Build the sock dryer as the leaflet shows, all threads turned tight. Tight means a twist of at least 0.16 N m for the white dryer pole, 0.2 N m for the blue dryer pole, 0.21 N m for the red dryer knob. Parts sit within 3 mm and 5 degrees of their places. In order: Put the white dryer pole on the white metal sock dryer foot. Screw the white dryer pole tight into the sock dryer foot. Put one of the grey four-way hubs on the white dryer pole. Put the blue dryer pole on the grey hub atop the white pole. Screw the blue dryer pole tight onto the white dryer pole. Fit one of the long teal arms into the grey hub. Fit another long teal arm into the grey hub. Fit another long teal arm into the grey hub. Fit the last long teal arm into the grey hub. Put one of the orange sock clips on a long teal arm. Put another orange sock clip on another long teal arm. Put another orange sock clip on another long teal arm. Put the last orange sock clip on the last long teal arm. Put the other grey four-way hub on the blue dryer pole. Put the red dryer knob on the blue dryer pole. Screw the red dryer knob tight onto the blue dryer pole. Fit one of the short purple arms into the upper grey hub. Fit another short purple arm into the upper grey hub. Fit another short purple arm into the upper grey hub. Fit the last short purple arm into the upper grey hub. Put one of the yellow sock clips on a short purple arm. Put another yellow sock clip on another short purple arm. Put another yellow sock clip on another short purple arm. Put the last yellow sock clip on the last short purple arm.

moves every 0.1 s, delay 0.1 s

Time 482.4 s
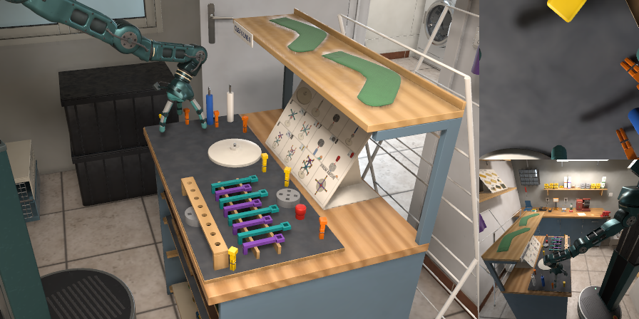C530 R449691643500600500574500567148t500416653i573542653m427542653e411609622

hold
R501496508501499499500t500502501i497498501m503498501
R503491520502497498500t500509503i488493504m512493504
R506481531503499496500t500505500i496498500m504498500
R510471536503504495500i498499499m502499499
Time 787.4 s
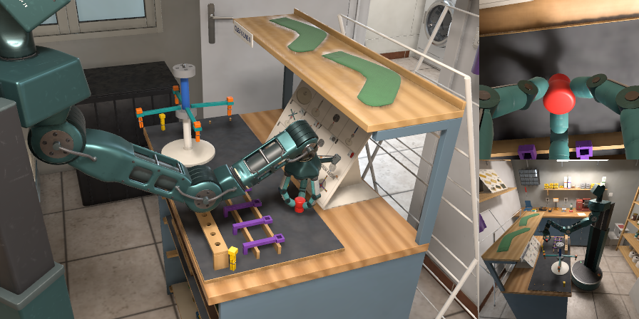C530 R541689524500600500475500403024t500480652i518510652m482510652e479658489

R478486535500482500500
R477490536500482500500
R477491537500482500500
R476492537500481500500
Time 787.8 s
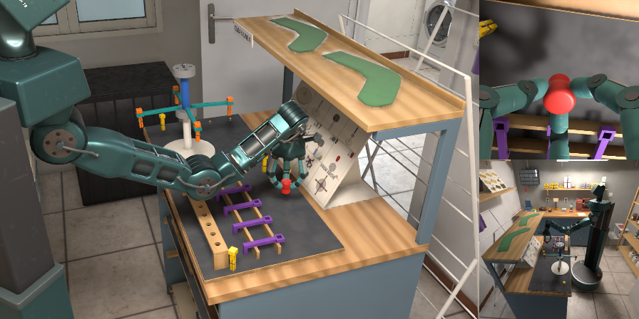C530 R531684539500600499501499400024t500480652i518510652m482510652e477655497

R475492536500481500500
R474493536500481501500
R474492537501481501500
R474492537501482500500
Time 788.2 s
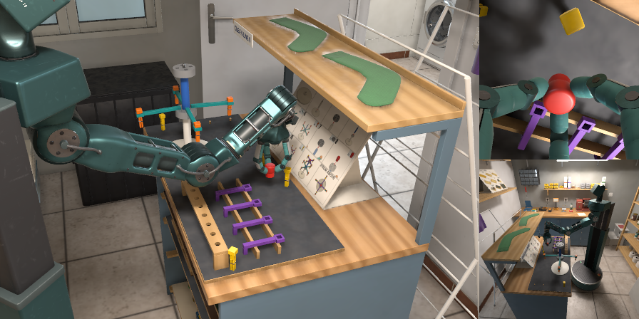C530 R520681555500600499529499404024t500480652i518510652m482510652e475652507

R475492536500482499500
R475492535499481499500
R477492534499482499500
R480492532499482499500
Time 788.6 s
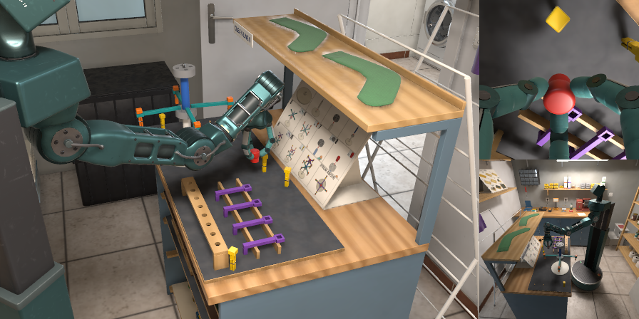C530 R510677570502600499553498415024t500480652i518510652m482510652e471645517

R484491528500483500500
R487491524500485501500
R491493519501488501500
R493494514501491502500
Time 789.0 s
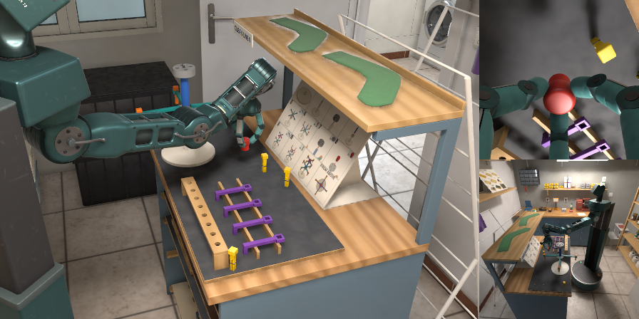C530 R504674579502600498570498428024t500480652i518510652m482510652e470637523

R497497507501495502500
hold
hold
R500500500
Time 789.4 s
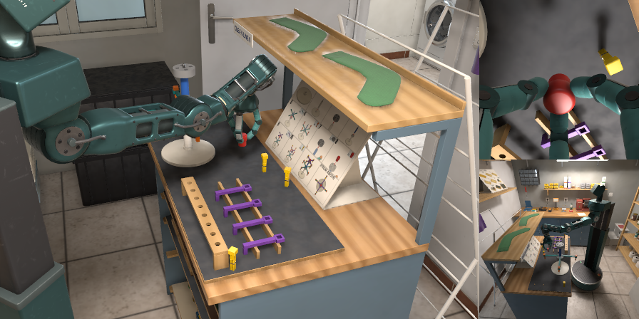C530 R503673582500600500574500433024t500480652i518510652m482510652e470630525

R500499500
R500497500
R500493500e500494500
R500488500e500488500
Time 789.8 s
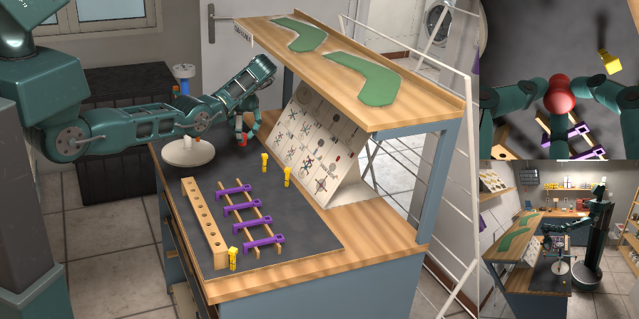C530 R503672582500600499574500433024t500480652i518510652m482510652e470629525

R500482500e500483500
R500478500e500480500
R500478500e499480500
R500480500e500481500
